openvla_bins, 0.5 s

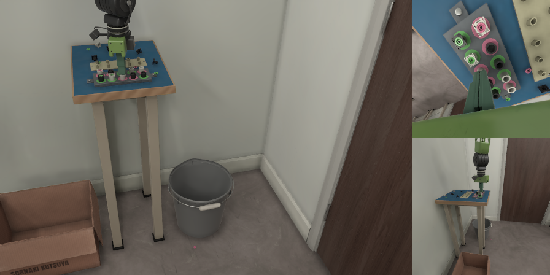R -270 -201 1261, -4 81 58, -3 -58 81, 0. Camera 1401, 4 -81 -58

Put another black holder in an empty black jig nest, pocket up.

131 96 132 133 143 157 0
